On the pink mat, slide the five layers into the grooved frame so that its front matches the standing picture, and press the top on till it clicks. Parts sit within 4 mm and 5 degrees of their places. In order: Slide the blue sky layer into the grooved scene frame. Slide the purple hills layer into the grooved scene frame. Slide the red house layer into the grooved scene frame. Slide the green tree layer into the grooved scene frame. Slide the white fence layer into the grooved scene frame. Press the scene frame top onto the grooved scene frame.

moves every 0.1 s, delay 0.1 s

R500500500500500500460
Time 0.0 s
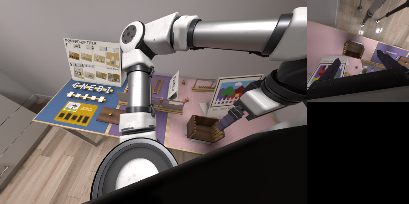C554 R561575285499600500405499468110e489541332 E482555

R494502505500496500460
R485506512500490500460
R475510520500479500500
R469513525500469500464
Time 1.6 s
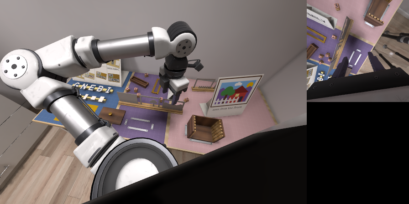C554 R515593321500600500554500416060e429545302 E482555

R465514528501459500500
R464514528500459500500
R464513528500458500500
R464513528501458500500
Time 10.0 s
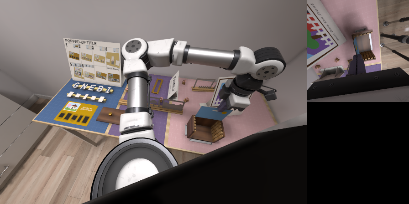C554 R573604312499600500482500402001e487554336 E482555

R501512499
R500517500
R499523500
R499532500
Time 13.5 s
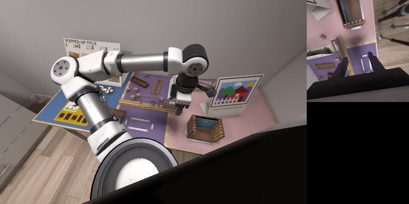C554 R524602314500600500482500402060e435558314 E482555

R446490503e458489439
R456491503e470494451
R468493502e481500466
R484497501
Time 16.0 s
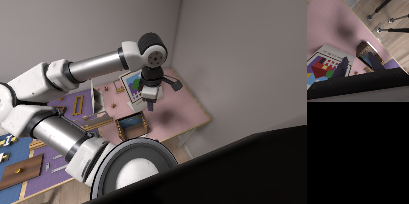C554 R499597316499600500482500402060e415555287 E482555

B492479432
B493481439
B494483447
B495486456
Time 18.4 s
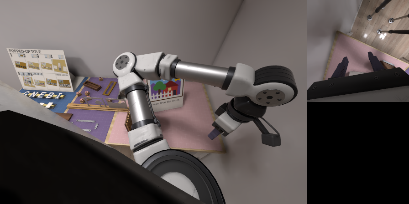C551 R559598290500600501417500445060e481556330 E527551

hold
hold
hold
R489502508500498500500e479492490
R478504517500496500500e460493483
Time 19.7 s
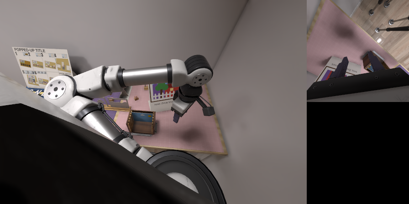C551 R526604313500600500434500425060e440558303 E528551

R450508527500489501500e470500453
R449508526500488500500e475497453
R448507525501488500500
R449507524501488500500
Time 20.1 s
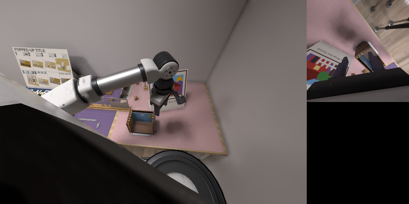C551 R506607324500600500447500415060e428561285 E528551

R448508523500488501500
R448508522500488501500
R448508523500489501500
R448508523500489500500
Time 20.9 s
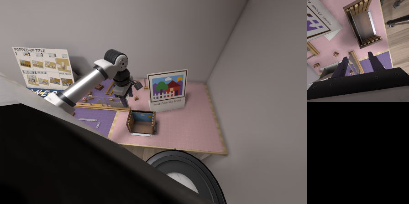C551 R464613341501600500477500403060e420569264 E528551

R453511521500489501500
R459514518500491500500
R473518513501494500500
R487519507
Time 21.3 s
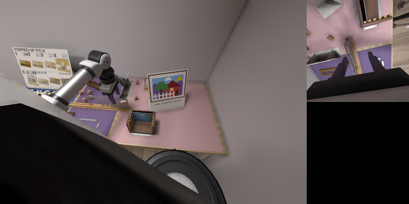C551 R446618349501600499491499400060e420571264 E528551

R497514503
R500505501
hold
hold
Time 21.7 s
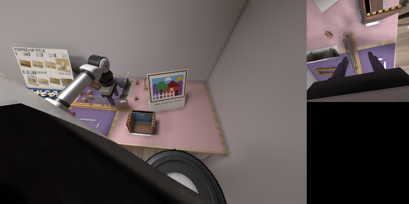C551 R444623350500600500492500400060e420573264 E528551

hold
R502503510499500500461
R504507519498501500500
R505511523497501501500
R504513519498501501500
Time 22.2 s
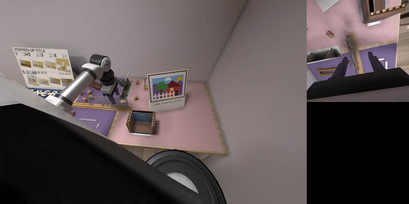C551 R444624354500600499492499400060e421573268 E528551

R502515512499501500500
R501517506
R500517502500500500500
R500516500
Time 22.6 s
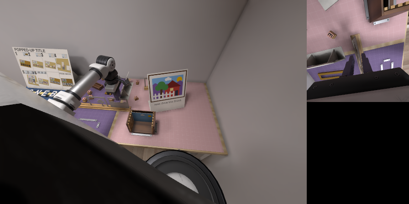C551 R445630359500600496490496401021e422575274 E528551

R500510499
hold
hold
hold
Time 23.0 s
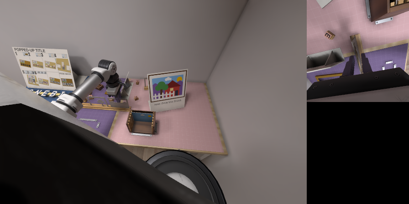C551 R446634359500600497491497401021e422578274 E528551

hold
R500500500500500500479
hold
hold
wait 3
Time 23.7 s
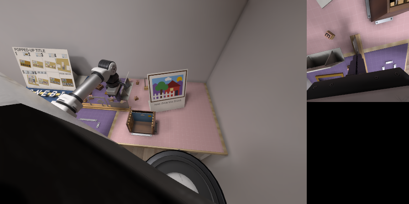C551 R446634359500600497491497401001e422577274 E528551

R500498500
R500490501
R500479501
R500466501
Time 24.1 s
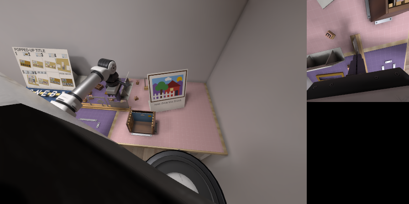C551 R445632359500600496491496401001e422577274 E528551

R501456501
R502448501500497500500
R504445500500493500500e506459502
R508447496500482501500e506458497
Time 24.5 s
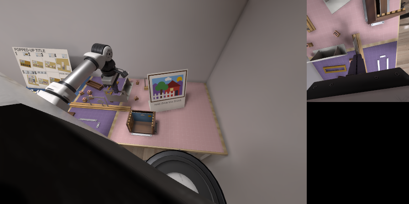C551 R446614360500600497493497400001e423568275 E528551

R511453491500471501500e506463494
R514469487500463501500
R515484486500460501500
R516495486501459501500
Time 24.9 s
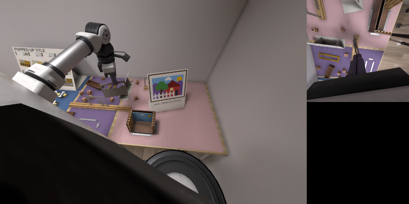C551 R450597356499600497534497406001e425553273 E528551

R516499486501459500500
R516500485501458500500e499492489
R515500485500458500500e499494490
R516500485500458501500
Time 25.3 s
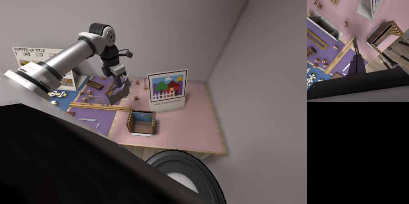C551 R457597350499600498580499440001e425549268 E528551

R516501485500458501500
R516500485500458500500e502489489
R515500486501459500500e500496491
R515500486501459500500e497505494
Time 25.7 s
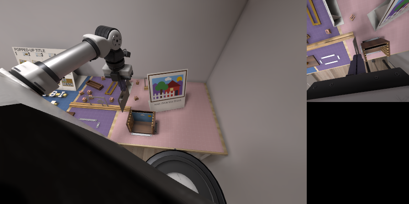C551 R463596344500600498600500494001e426544264 E528551

R516500486501458500500e498501493
R516500485500458500500e497504495
R516500485500458500500e499500495
R516500485500459500500e499500495
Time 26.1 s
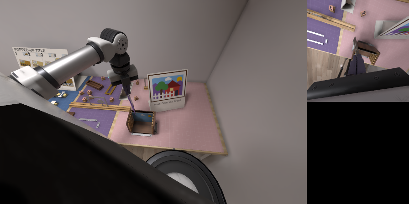C551 R470597338500600499587501550001e425545261 E528551

R516500485500458500500e499500495
R516500485500458500500e500497494
R515502486500459500500e498502496
R513506487500464500500e499502497
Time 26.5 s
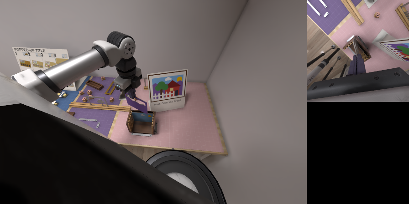C551 R476597332499600499545501589001e425544259 E528551

R511511489500470500500e499500496
R507517493500480500500
R504519497500490500500
R502514499
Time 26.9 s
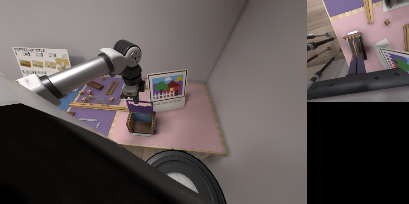C551 R480602328499600500510500599001e425544258 E528551

hold
hold
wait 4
R499503500
R499507501499500500500
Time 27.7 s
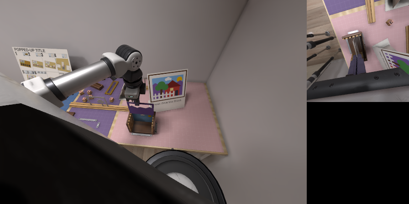C551 R480604328499600499509501600001e425545258 E528551

R499510501
R500512500
R500517499
R500523500
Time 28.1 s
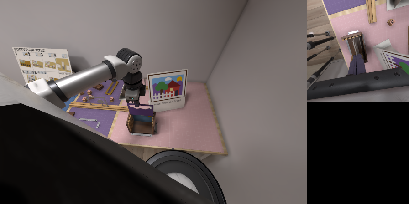C551 R480608328499600498509502600001e424546259 E528551

R500531500
R500538500
R500539499
R500535499
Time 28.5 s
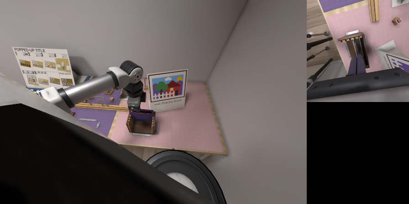C551 R480620328499600498509502600001e423551261 E528551

R500526500e496515503
R500517500
R500511500
R499507500
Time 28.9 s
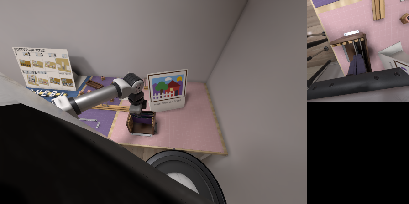C551 R480631328500600499509501600001e422557262 E528551

R500504500
hold
hold
R500502500500500500510
R500501500500500500507
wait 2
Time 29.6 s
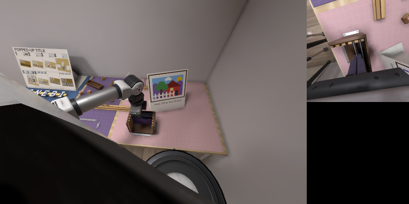C551 R480632328500600499509501600001e422557263 E528551

R500500500
R500497500
R500486500
R500475500500500500540
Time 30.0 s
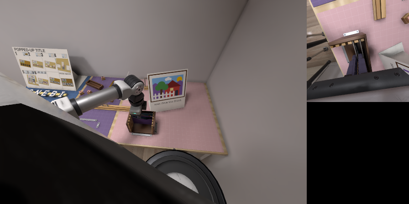C551 R480632328500600499509501600006e422557263 E528551

R499464501500500500540
R498461505500500500540
R495468522500499500540
R491479539500499500540
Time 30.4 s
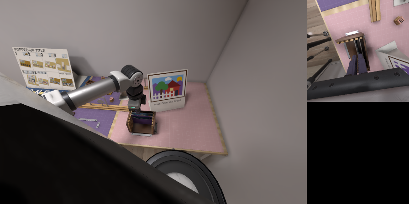C551 R480620329499600499509501600006e423551261 E528551

R488490552500498500540
R487497555500498500540
R487501556500498500535
R487502557e513510541
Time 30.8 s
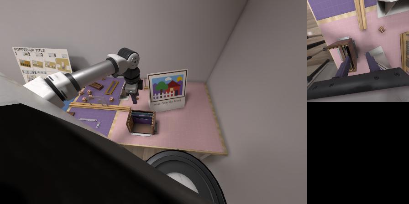C551 R475614347500600499507501600054e426550273 E528551

R489502557500499500500e515511541
R492502558500498500500e519510543
R498502558501498501500e524508545
R506502557501498501500
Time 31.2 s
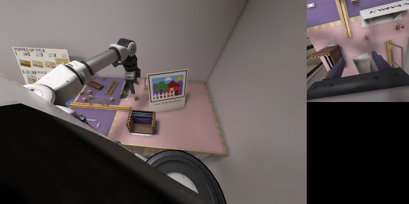C551 R471614370500600498505502600080e433554290 E528551

R517503554501498500500
R526502551501497500500
R536502544
R544502537501498501500
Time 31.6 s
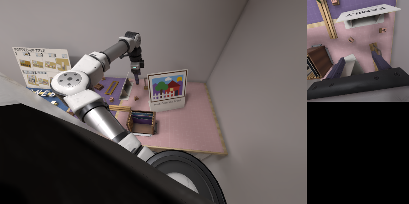C551 R476615392501600498502502600080e446557308 E528551

R550503529501498501500
R554503524502498500500
R556502519502498500500
R556501515501498500500
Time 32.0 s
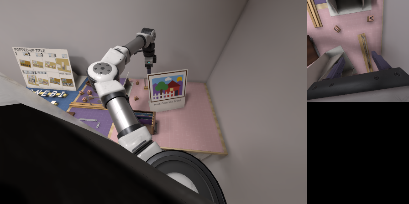C551 R495616405500600499499501600080e462559322 E528551

R557501514
R556502513500499500500
R553505513501498500500
R546508511
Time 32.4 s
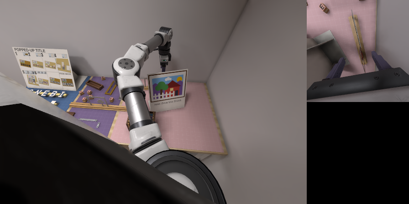C551 R518616411500600499497501600080e479560330 E528551

R531515508
R516518504
R504514502
hold
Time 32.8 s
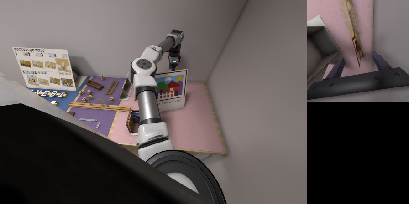C551 R531622414500600500495500600080e490563334 E528551

hold
hold
hold
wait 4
R499508497501499500460
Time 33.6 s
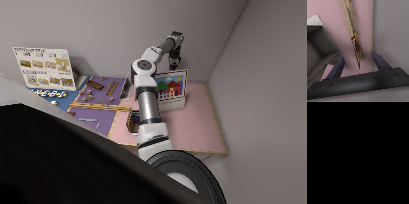C551 R532623414500600500495500600080e490564334 E528551

R499515494502499500460
R499520495502500500460
R499519498501500500460
R500519499500500500460
